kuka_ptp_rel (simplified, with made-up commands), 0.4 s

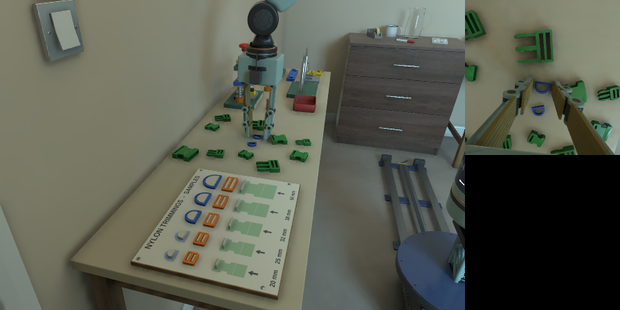R joints -12 42 100 0 38 -75, 808 162 25, 0 0 -100, -100 6 0, 44. Torso joints 20. Camera 605 1148 484, 24 -84 -48, -96 -28 1

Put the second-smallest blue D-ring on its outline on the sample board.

PTP_REL {A1 -0.01, A2 -0.01, A3 0.01, A4 -0.04, A5 0.05, A6 0.04}
GRIP(27.6)
